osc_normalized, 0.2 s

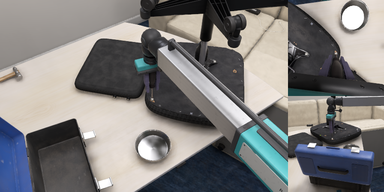R 931 -40 154, 0 0 -100, 26 97 0, 32. Camera 239 413 1070, 56 -33 -76, -54 -84 -3

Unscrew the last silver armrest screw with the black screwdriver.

[0.000, 0.000, -0.019, -0.001, 0.001, -0.070, 1.00]
